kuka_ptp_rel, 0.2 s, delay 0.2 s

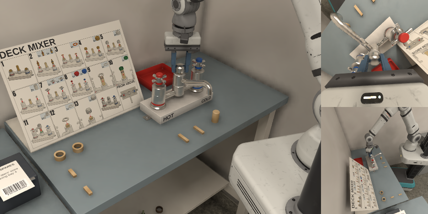R joints -23 33 103 0 45 -144, 550 207 146, 0 0 -100, 22 98 0, 33. Torso joints 521. Camera -453 610 725, 78 -27 -57, -29 -95 4

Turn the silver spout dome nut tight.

PTP_REL {A1 0.05, A2 0.02, A3 -0.02, A4 0.13, A5 0.00, A6 14.99}
GRIP(26.0)
